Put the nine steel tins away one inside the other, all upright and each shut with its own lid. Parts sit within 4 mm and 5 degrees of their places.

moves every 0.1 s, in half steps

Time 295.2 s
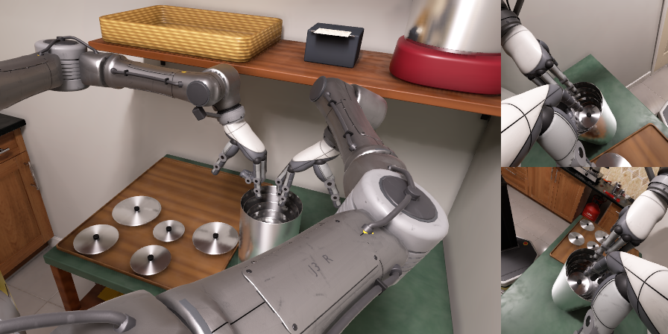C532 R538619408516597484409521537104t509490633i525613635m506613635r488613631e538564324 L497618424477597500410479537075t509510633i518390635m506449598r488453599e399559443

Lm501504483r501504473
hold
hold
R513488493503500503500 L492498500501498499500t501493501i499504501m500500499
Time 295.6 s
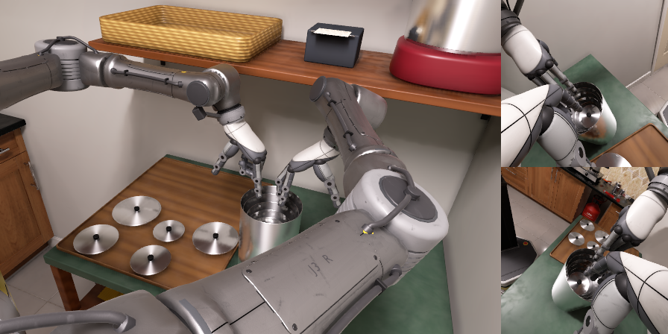C532 R538619408516597484409521537104t509490633i525613635m506613635r488613631e538564324 L497618424477597500410479537073t509510633i517389635m507453581r489457572e399559443

R530478487507500507500 L482498504501494499500t502490501i500507501
R548468481513498513500 L469498511501490499500t502489500i500509500
R560462475515498516500 L459498515501488496500t502490500i500506499
R558462476515500516500 L449498519501486496500t502490497i500504498
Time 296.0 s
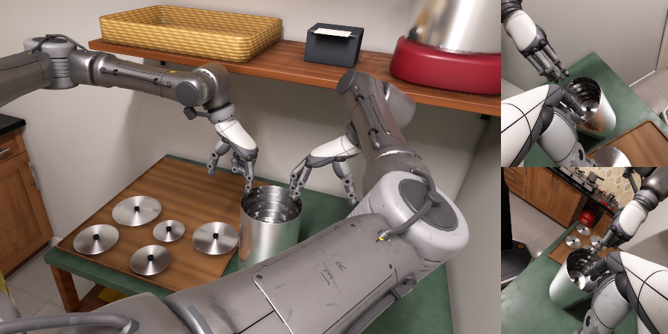C532 R547613406508599492408510537104t509490633i525613635m506613635r488613631e542562320 L492619427479598499407480532054t511497634i516401636m507453580r489457572e392558443

R548466481514500514500 L440498525501484496500t502490494i500505499
R535476485510500510500 L435498528501484496500t503490491i500508496
R523482489506500506500 L432498528501484496500t503490492i500510493
L432500528501482496500t502490494i500510490e434476490
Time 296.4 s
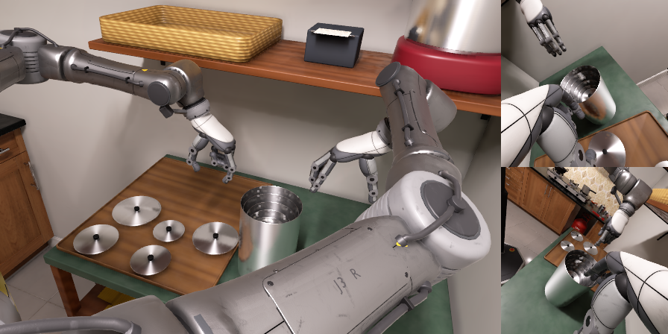C532 R555608403500600500407500538104t509490633i525613635m506613635r488613631e544560318 L479618433483598498404483520035t514483625i517411631m507453580r489457572e376555442

R501496493e493492507 L435504528503482494500t502491497i500509492
L436514526503482494500i501509496
L440524525503482497500i501509499
L448540521503482497500i500505500
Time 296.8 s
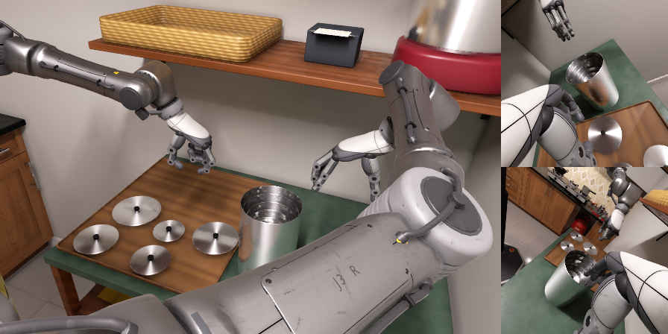C532 R555608403500600500407500538104t509490633i525613635m506613635r488613631e545560318 L466622439487599498401487507020t516475622i517423624m507453580r489457572e361550439

L457550517501482496500t500498501i500505500
L466558514501482496500t500496501i500504500
L473564510503482494500
L480566506503482494500t500498499i500503499
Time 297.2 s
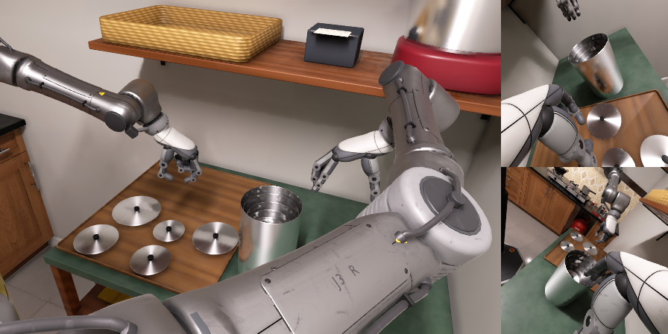C532 R555608403500600499407500538104t509490633i525613635m506613635r488613631e544560318 L459634443490599497401490494015t516471623i518428624m507453580r489457572e354554436

L482568504503482494500t500494498i501507497m500500498r500500498
L482568504503482494500t500498500i500501500m500500501r500500499
L480568506504482496500m500500501
L482568504504482496500r500500501
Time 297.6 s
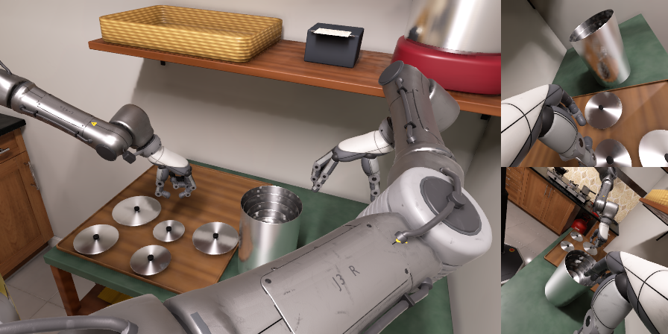C532 R555608403500600499407500538104t509490633i525613635m506613635r488613631e544560318 L455648445494600498402493481011t517469622i518430623m507453580r489457571e351564434

L482568504503482494500i500499500
L483566503503482494500
L482562504504484496500
L484554504504486496500
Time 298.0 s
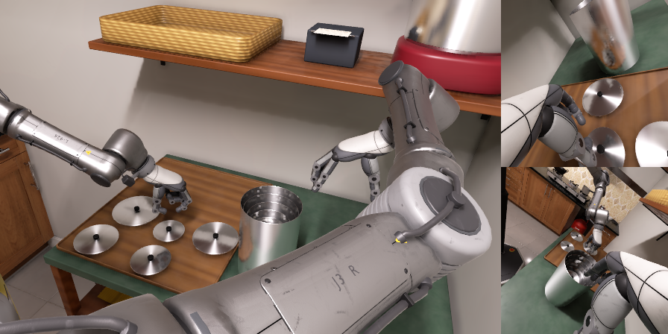C532 R555608403500600499407500538104t509490633i525613635m506613635r488613631e544560318 L451662446497600499405497469012t516469622i518429623m507453580r489457571e348576430

L487546501503488494500
L492538500501490496500
L493530501503492497500
L494520500501494499500
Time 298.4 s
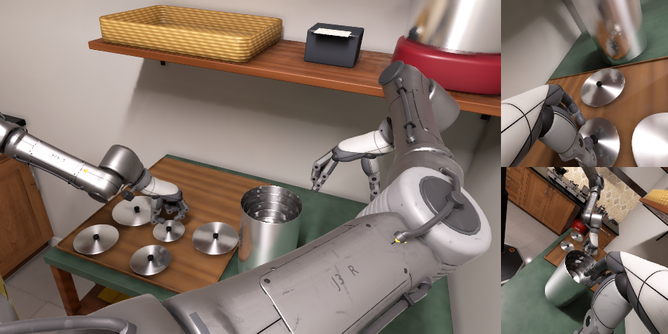C532 R555608403500600499407500538104t509490633i525613635m506613635r488613631e544560318 L449671447500600500408500462012t516469622i518429623m507453580r489457571e345585425

L496514499501496499500
L499504499
hold
hold
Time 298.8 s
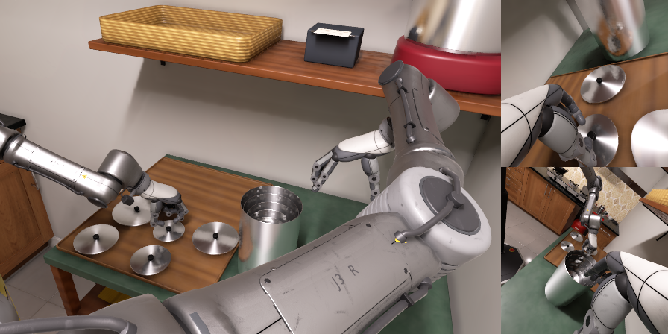C532 R555608403500600499407500538104t509490633i525613635m506613635r488613631e544560318 L449673448500600500408500460012t516469622i518429623m507453580r489457571e345587424

L499512499
L499524499
L497526497
L499518499
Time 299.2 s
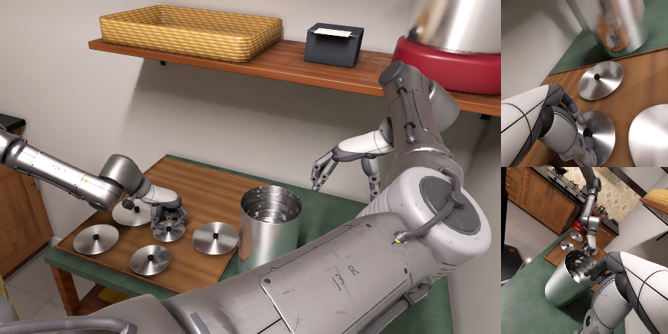C532 R555608403500600499407500538104t509490633i525613635m506613635r488613631e544560318 L449677448500600500408500460012t516469622i518429623m507453580r489457571e346590423

L499508499
hold
R499498496
hold
Lt500498500i499501501
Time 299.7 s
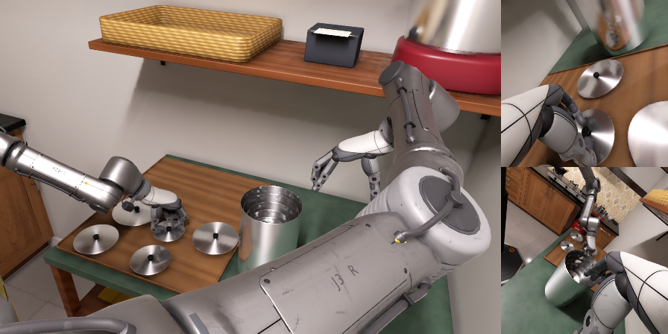C532 R555608403500600499407500538104t509490633i525613635m506613635r488613631e544559318 L449678448501600500408501460011t516469622i518430623m507453580r489457571e346591423

Lt501495500i500504501
hold
L499502496t501495500i501505500
Lt500501500i501505500
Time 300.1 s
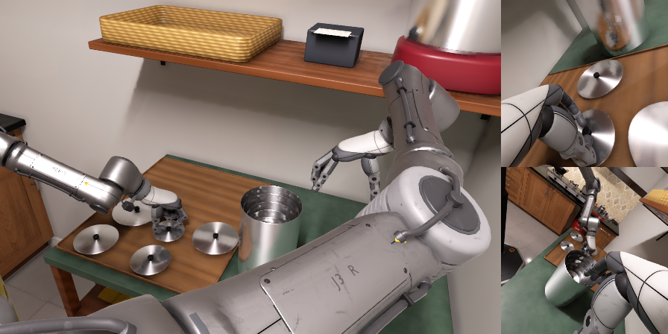C532 R555608403500600499407500538104t509490633i525613635m506613635r488613631e544559318 L449678448501600500408501460006t517465622i518433623m507453580r489457571e346591423

Lt500501500
hold
Lt501493498i500503498m500500499r500500499
Lt501487496i501508496m500500497r500500497
Lt502484495i502512494m500500496
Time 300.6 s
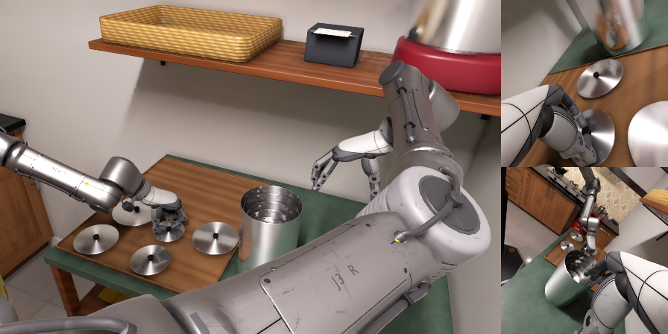C532 R555608403500600499407500538104t509490633i525613635m506613635r488613631e544559318 L448678448501600500408501460003t517464622i519437622m507453579r489457570e346591423

Lt501486496r500500497
Lt501486496m500500497r500500497
Lt501487496m500500497r500500497
Lt501487496m500500497r500500497
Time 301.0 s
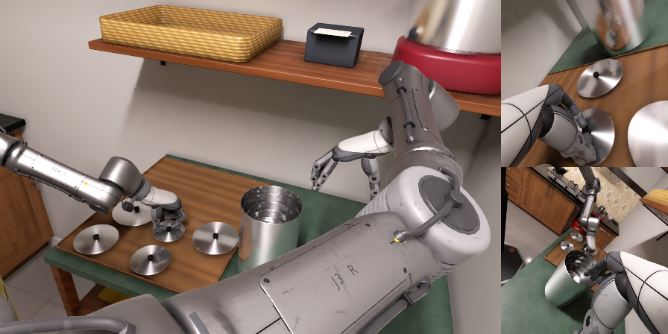C532 R555608403500600499407500538104t509490633i525613635m506613635r488613631e544559318 L448678448501600500408501460002t518463622i519437622m507453574r489457566e346591423

Lt501487496m500500497r500499497
L500496497t501487496m500500497r500499497
L501482496t501487496m500500497r500499497
L501462496t501489496i502510496m500500497r500499498
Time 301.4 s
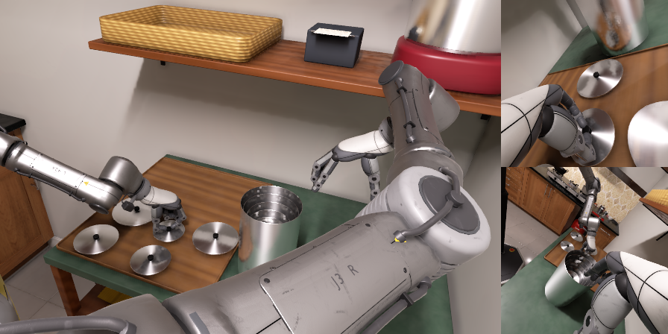C532 R555608403500600499407500538104t509490633i525613635m506613635r488613631e544559318 L449677448500600500408500460001t518462622i519437623m507453570r489455562e346591423

L509438494t500494498i501506498m500499497r500499498
L516422490t500495498i501505498r500499499
L523408486t500494498i501507497m500499499r500499499
L527398485499502501500t500492497i501508496e514434531
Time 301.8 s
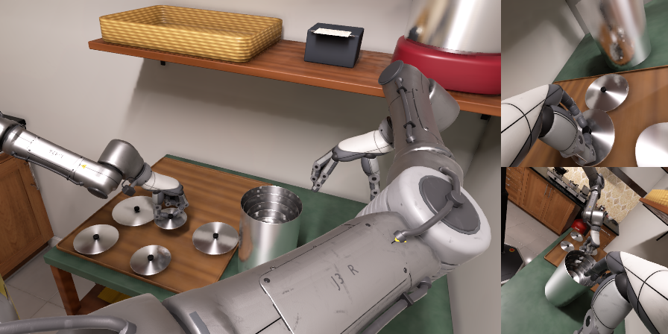C532 R555608403500600499407500538104t509490633i525613635m506613635r488613631e544559318 L451662447501600501408501460003t517463622i519436623m507452568r489454560e345582426

L528392486t501490496i502510495r500499500e520430531
L530392485500502500500t500489496i502511495e518434527
L531394483500502500500t500487495i502512494e521440524
L535396482t500487496i502513494e525448523
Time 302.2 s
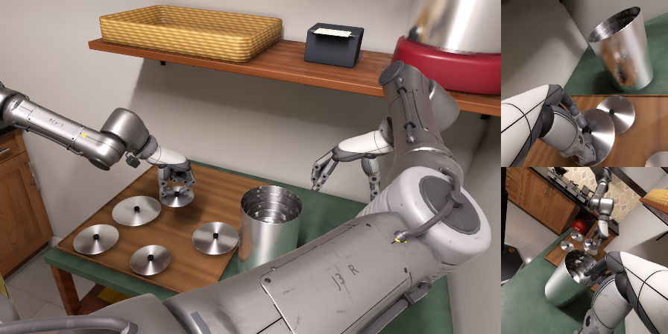C532 R555608403500600499407500538104t509490633i525613635m506613635r488613631e544560318 L458641444500600501408501461002t518463622i519437623m507452567r489453560e348568432

L550404476499502501500t501486496e544472524
L567422471500504500500t501487496
L582448464t501487495
L595470460500502500500t501487495
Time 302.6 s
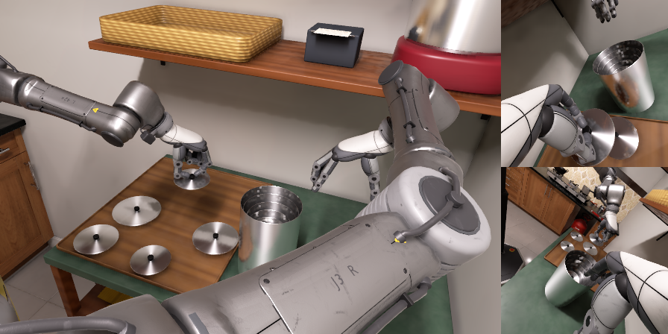C532 R555608403500600499407500538104t509490633i525613635m506613635r488613631e544559318 L471625439500600500407501463002t518462622i519437623m507452567r489453560e358566437

L599486455500502500500t501487495
L602494455500502500500t501487495
L601496454500502500500t500487495
L601498454t500487495e615536502
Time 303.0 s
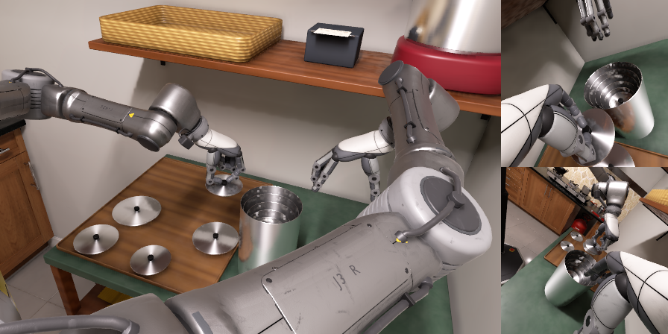C532 R555608403500600499407500538104t509490633i525613635m506613635r488613631e544559318 L492624430500600499407499464002t518462622i519437623m507452567r489453560e381576440

L598496457501502499500t500487495e612526497
L594496458t500487495
L579496464501502499500t500487495
L565498469501502499500t500487495
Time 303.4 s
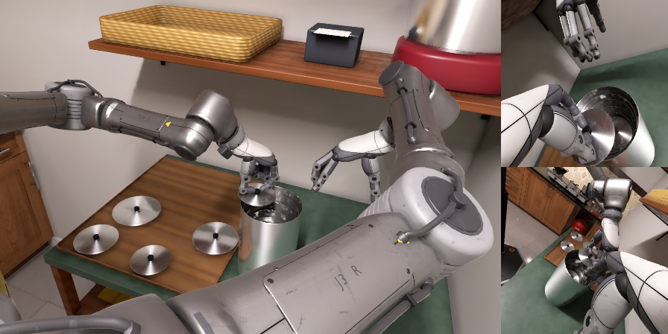C532 R555608403500600499407500538104t509490633i525613635m506613635r488613631e544559318 L511624422499600500406499465002t518462622i519437623m507452567r489453560e402581438

L545498478t500487495
L527498485t500487495
L511496492t500487495
Lt500487495
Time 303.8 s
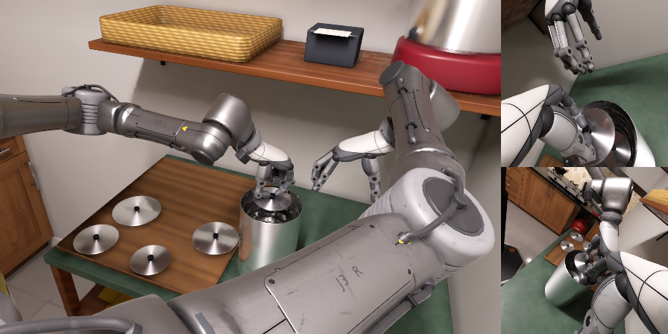C532 R555608403500600499407500538104t509490633i525613635m506613635r488613631e545559318 L518623419500600500406500466002t518462622i519437623m507452567r489453560e409582436

Lt500487495
Lt500487495
L500498497t500487495
Lt500487495
L497506497501500499500t500487495
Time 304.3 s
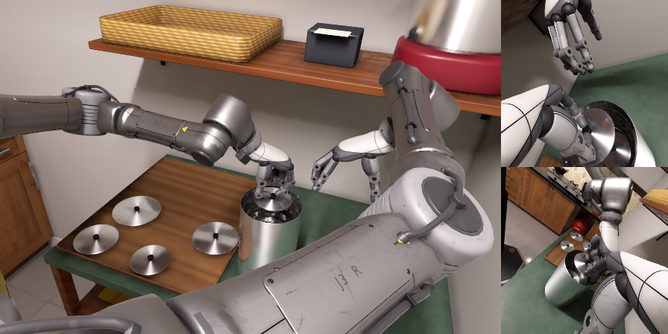C532 R555608403500600499407500538104t509490633i525613635m506613635r488613631e544559318 L518624419500600500406500466002t518462622i519437623m507452567r489453560e409583436

L496518499503500494500t500487495
L494534497501500493500t500487495
L496544499t500487495
L497552497t500487495i503514493
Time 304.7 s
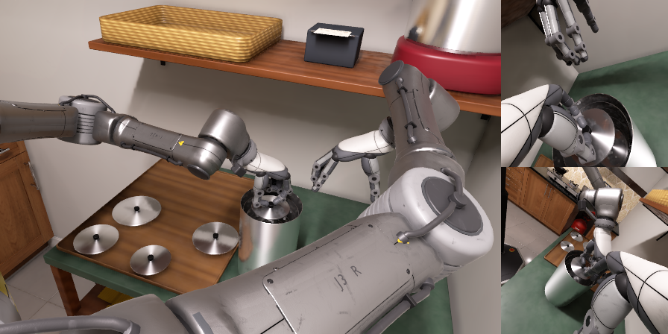C532 R555608403500600499407500538104t509490633i525613635m506613635r488613631e544559318 L518631419503600501406503466002t518462622i519437623m507452567r489453560e407588435

L500554497t500487495
L500552494t500487495e503524489
L499550496t500487495
L499540499t500487495
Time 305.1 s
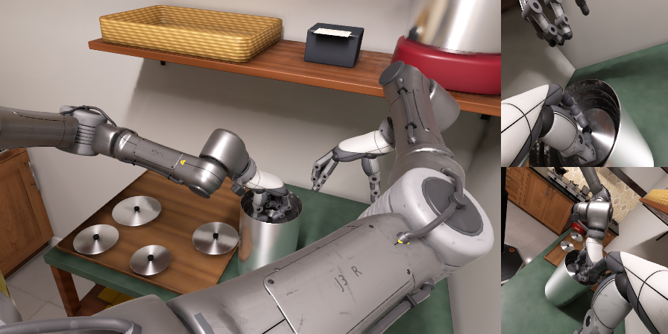C532 R555608403500600499407500538104t509490633i525613635m506613635r488613631e544559318 L518643419503600501406503466002t518462622i520437623m507452567r489453560e406593432

L497528497t500487495
L499516496t500487495
L500512497t500487495
L500508497t500487496
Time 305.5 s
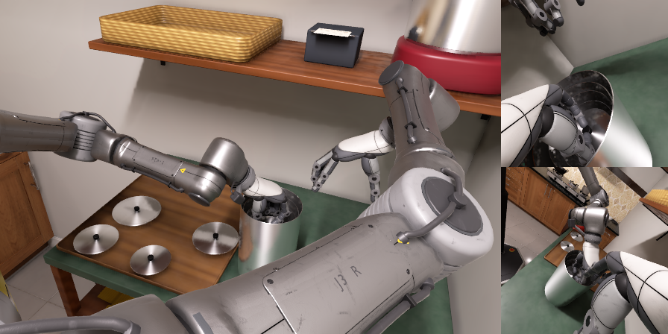C532 R555608403500600499407500538104t509490633i525613635m506613635r488613631e544559318 L518647419503600501406503466002t518462622i520437623m507452567r489453560e405596431

Lt500487496
Lt500487495
Lt500487495
Lt500487495
Lt500487495
Lt500490497i501510495
Lt500497499i500504498
Lt500501500i501500500
L499500499i500499500
hold
Lt500501500i500499500
Li500499500
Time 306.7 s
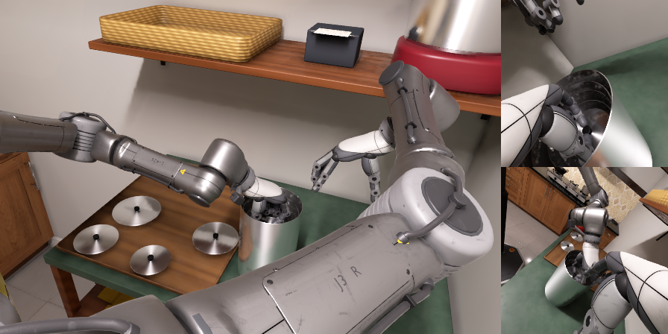C532 R555608403500600499407500538104t509490633i525613635m506613635r488613631e544559318 L518647419503600501406504466005t517465622i520434623m507452567r489453560e405596431

hold
Lt500501500
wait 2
L500480497t499505500i499495500m500500501
L500458497t499506500i499494500m500501506r500502505
L500436497t499506501i499495501m500502508r500503507
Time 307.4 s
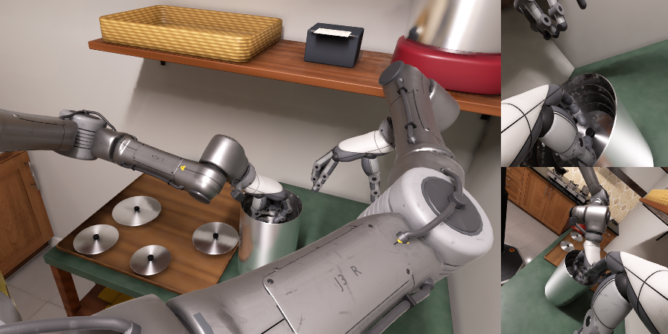C532 R555608403500600499407500538104t509490633i525613635m506613635r488613631e544559318 L518643419503600501406504466011t517469622i519430623m507452570r489454562e405595432

L499424496t500501501i499499501m500501508r500503507
L499418496m500500506r500501506
L499420496e511450520
L493430493m500500503e508456517
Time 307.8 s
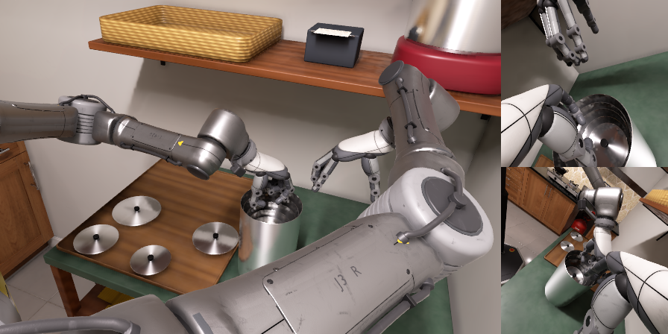C532 R555608403500600499407500538104t509490633i525613635m506613635r488613631e544559318 L518628419504600501406504466012t516470623i518429624m507453579r489457570e407586435

L483444491r500500501
L459470479499496501500
L431494467500494503500
L411508456500492503500
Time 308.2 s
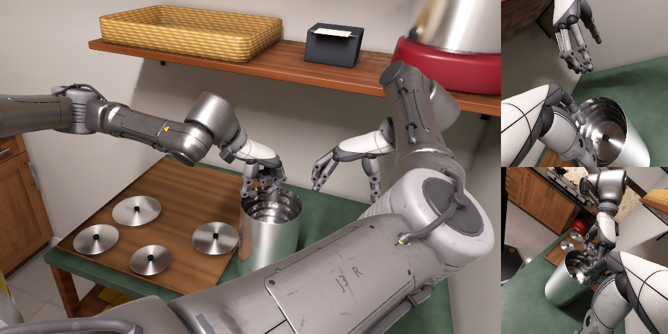C532 R555608403500600499407500538104t509490633i525613635m506613635r488613631e544560318 L510621415503600501407503464012t516470623i518429624m507453580r489457571e401583438

L400512453499490501500
L397518453499490501500
L397526458500490503500e428514492
L398538465500490503500
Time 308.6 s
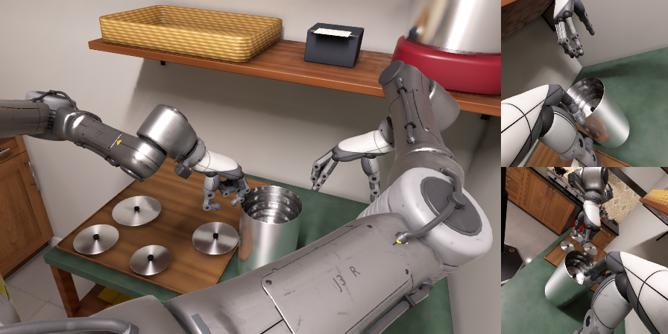C532 R555608403500600499407500538104t509490633i525613635m506613635r488613631e544560318 L489624407503600501410503457012t516470623i518429624m507453580r489457571e386587436

L401548477500490503500
L404560491499488504500
L409568502499488504500
L418578511500490503500
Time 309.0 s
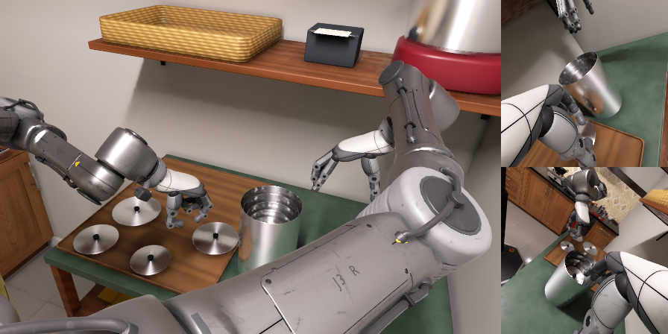C532 R555608403500600499407500538104t509490633i525613635m506613635r488613631e544559318 L469636405502600501414502450012t516470623i518429624m507453580r489457571e366591432

L425582518499490501500e415502468
L432584528499490501500e425498470
L436584532500490500500e432500468
L440584534501490501500e445504470
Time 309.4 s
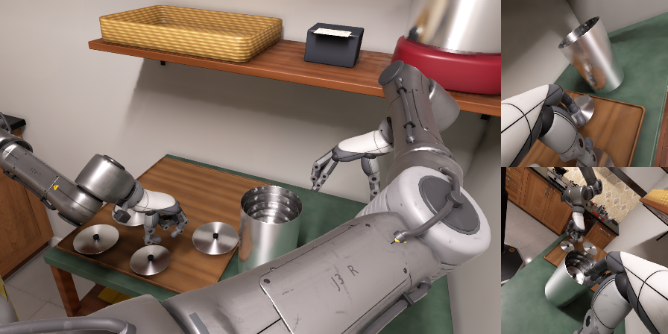C532 R555608403500600499407500538104t509490633i525613635m506613635r488613631e544559318 L454654411501600500417501444012t516470623i518429624m507453580r489457571e349591425

L443582534501490501500e455506471
L453572529500492500500e468508476
L462558524500492500500
L472540517
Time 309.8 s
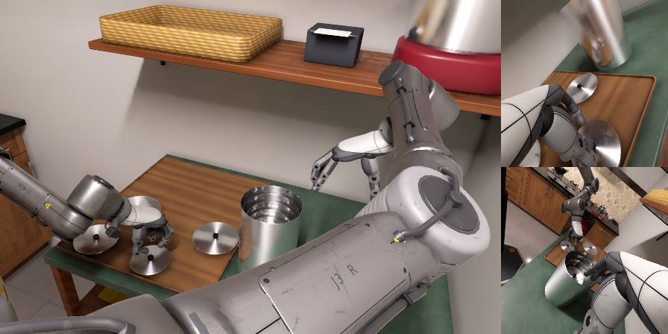C532 R555608403500600499407500538104t509490633i525613635m506613635r488613631e544559318 L444669417500600500421500439012t516470623i518429624m507453580r489457571e341592420

L482526510500496500500
L491512503
hold
hold
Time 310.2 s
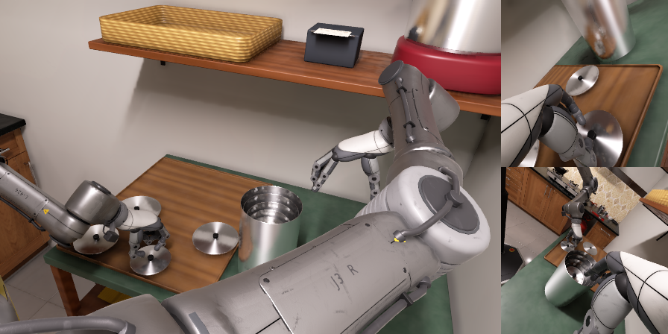C532 R555608403500600499407500538104t509490633i525613635m506613635r488613631e544559318 L442673419500600500422500437012t516470623i518429624m507453580r489457571e339593418

hold
hold
L500510497
L501524499
L500526497
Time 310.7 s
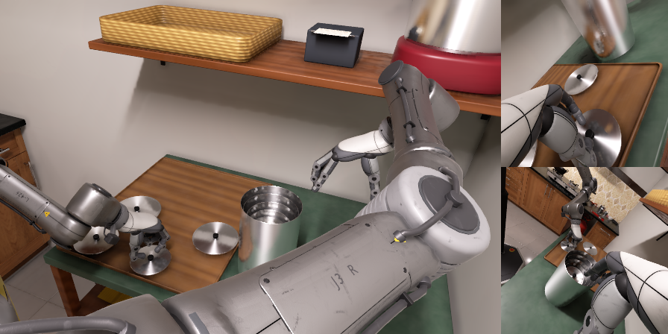C532 R555608403500600499407500538104t509490633i525613635m506613635r488613631e544559318 L442676419500600500422500437012t516470623i518429624m507453580r489457571e340595417

L499518499
L500508497
L500504497
hold
